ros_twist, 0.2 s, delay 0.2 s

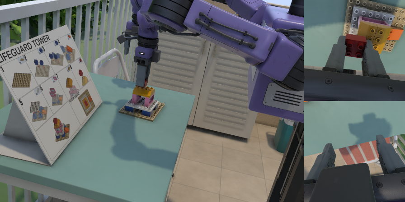R 560 -230 157, 0 0 -100, 100 -4 0, 74. L 469 -21 128, 0 1 -100, -3 -100 -1, 30. Base. Camera 221 988 515, 18 -90 -40, -96 -26 14

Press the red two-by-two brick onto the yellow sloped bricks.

right_twist: {linear: {x: 0.000, y: 0.000, z: 0.000}, angular: {x: 0.00, y: 0.00, z: 0.00}}
right_gripper: {position: 0.074}
left_twist: {linear: {x: -0.001, y: -0.007, z: -0.024}, angular: {x: 0.00, y: 0.00, z: 0.00}}
left_gripper: {position: 0.000}
cmd_vel: {linear: {x: 0.000, y: 0.000}, angular: {z: 0.00}}
